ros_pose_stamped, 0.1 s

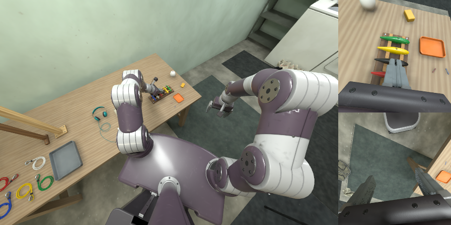R 397 -141 243, 0 0 -100, 0 100 0, 94. L 571 299 53, 57 -38 -73, -56 -83 0, 3. Camera 3 22 857, 43 15 -89, 34 -94 0
right_pose: {position: {x: 0.3968, y: -0.1415, z: 0.2432}, orientation: {x: 0.000, y: -1.000, z: 0.001, w: 0.001}}
right_gripper: {position: 0.0940}
left_pose: {position: {x: 0.5708, y: 0.2992, z: 0.0532}, orientation: {x: 0.889, y: -0.270, z: 0.354, w: 0.108}}
left_gripper: {position: 0.0031}

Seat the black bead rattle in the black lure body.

right_pose: {position: {x: 0.3968, y: -0.1413, z: 0.2432}, orientation: {x: 0.000, y: -1.000, z: 0.001, w: 0.001}}
left_pose: {position: {x: 0.5708, y: 0.2995, z: 0.0489}, orientation: {x: 0.889, y: -0.270, z: 0.354, w: 0.108}}
left_gripper: {position: 0.0035}
